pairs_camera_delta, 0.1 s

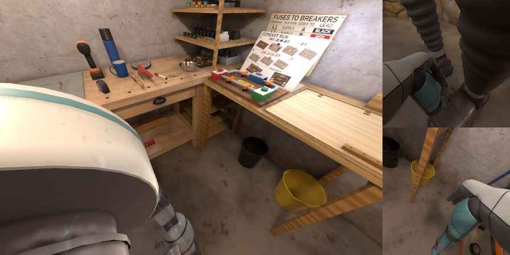R 482 466 236, -11 77 63, 86 -25 45, 119, tips 21 -14 152, 30 130 154, 6 130 155. L -130 902 717, -63 63 44, -17 -67 72, 0, tips 24 -49 133, 28 -66 136, 9 -55 81. Base. Head 60 43. Camera 1247, 0 -73 -68

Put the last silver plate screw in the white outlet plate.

R: thumb thumb_x=+0 thumb_y=+0 thumb_z=+0 index index_x=+0 index_y=+0 index_z=+0 middle middle_x=+0 middle_y=+0 middle_z=+0 | L: position x=+14 y=-3 z=+0 grip=+1 thumb thumb_x=+1 thumb_y=-4 thumb_z=-2 index index_x=+1 index_y=+4 index_z=-2 middle middle_x=+0 middle_y=+1 middle_z=+1 | base forward=+0 left=+0 turn_left=+0.0
